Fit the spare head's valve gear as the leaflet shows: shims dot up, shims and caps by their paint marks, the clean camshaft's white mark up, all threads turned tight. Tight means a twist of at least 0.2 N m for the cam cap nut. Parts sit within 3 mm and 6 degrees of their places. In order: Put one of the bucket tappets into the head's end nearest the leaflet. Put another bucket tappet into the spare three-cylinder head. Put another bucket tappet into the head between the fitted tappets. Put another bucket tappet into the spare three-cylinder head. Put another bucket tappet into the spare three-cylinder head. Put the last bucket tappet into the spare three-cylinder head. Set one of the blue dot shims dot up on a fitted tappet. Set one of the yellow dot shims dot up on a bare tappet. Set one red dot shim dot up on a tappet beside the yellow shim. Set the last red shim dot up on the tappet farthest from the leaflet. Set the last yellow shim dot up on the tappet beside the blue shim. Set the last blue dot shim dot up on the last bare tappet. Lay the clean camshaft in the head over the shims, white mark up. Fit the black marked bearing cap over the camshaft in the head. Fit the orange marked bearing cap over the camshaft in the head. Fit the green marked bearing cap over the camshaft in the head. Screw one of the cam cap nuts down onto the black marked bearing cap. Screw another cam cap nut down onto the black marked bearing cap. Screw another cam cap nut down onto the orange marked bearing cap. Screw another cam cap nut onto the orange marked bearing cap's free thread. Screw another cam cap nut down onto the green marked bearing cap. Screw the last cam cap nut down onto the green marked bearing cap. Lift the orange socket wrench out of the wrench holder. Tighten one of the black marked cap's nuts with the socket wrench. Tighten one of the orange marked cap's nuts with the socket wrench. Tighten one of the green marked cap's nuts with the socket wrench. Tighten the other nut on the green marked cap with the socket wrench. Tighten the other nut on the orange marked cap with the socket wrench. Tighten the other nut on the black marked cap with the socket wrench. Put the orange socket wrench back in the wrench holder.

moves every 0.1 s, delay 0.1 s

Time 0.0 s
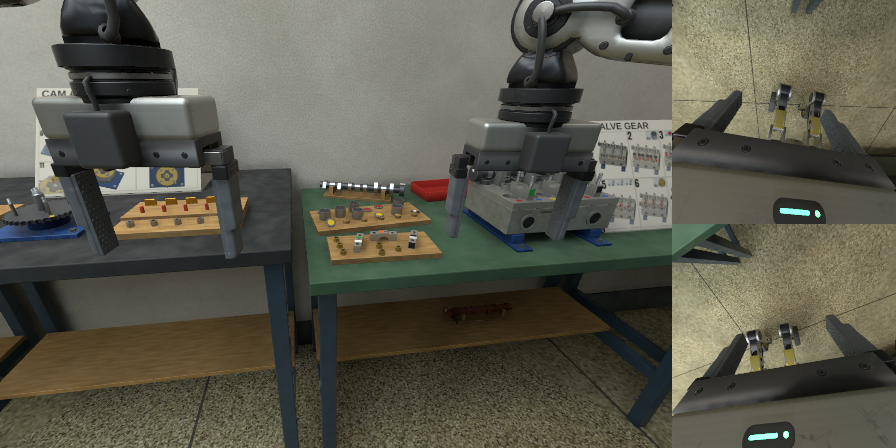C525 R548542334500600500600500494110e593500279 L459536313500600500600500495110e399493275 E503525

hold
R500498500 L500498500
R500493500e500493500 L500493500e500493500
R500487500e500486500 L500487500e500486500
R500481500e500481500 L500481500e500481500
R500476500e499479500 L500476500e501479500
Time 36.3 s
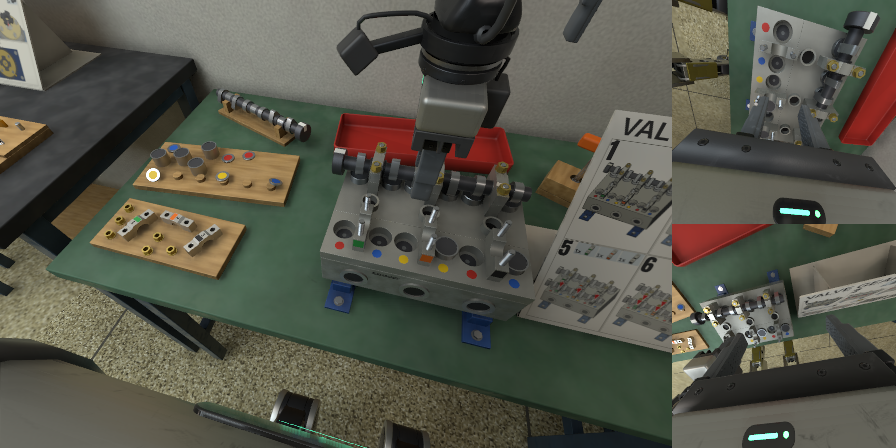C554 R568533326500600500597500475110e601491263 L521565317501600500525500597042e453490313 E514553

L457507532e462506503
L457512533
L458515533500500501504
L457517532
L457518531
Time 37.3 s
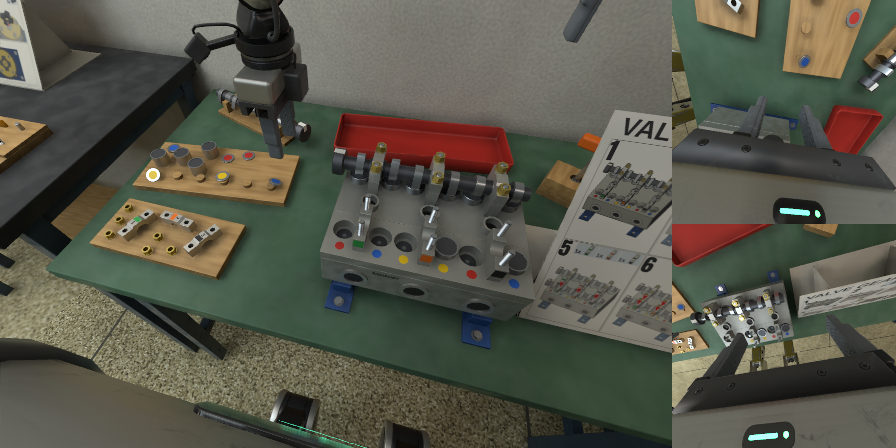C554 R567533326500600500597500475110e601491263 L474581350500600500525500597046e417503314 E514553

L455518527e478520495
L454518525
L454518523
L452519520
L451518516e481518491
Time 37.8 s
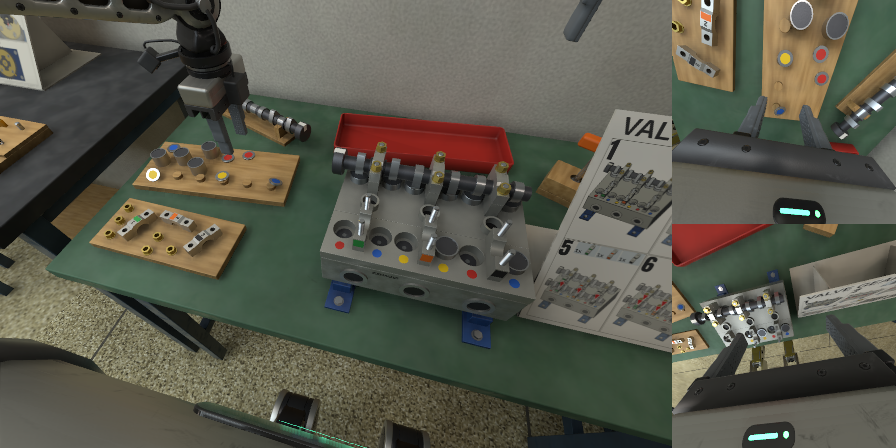C554 R568532326500600500597500475110e601491263 L450590364500600499525500597046e406514312 E514553

L450517512e481518490
L455515509
L465512506
L479507503
L491503502
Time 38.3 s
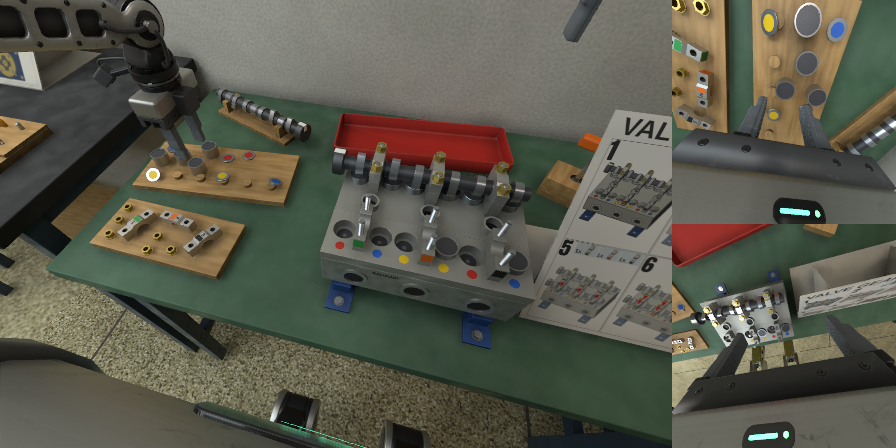C554 R568532326500600500597500475110e601491263 L427599369500600500525500597046e398522307 E514553

hold
hold
hold
L501509500
L501518500
L500520501
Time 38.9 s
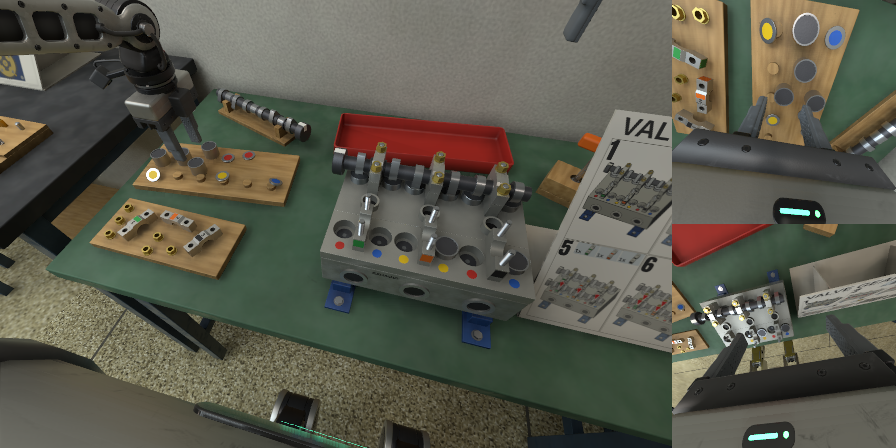C554 R568532326500600500597500475110e601491263 L426600370500600500525500597046e397523308 E514553

L500516500
L500513500
L500510500
L500506501
L500502500
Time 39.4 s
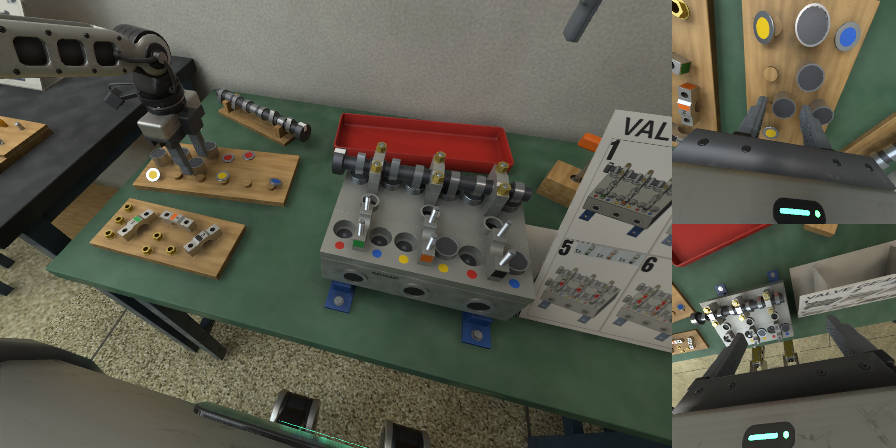C554 R568532326500600500597500475110e601491263 L426609370500600500525500597046e399526309 E514553

hold
L500500500500500500460
L500500500500500500460
L500500500500500500460
L500500500500500500490
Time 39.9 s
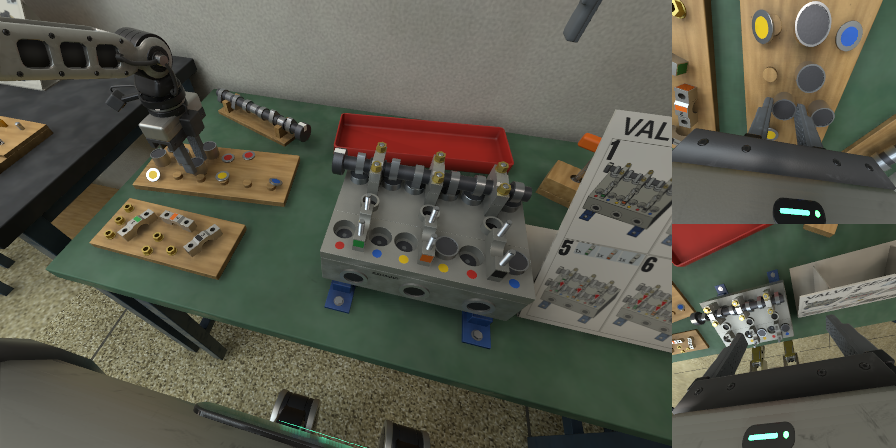C554 R568532326500600500597500475110e601491263 L426609370500600500525500597031e399526309 E514553

L500500500500500500490
L500500500500500500490
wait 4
L501486499
L502472498
L508462494
L514459489e493480491
L522460483
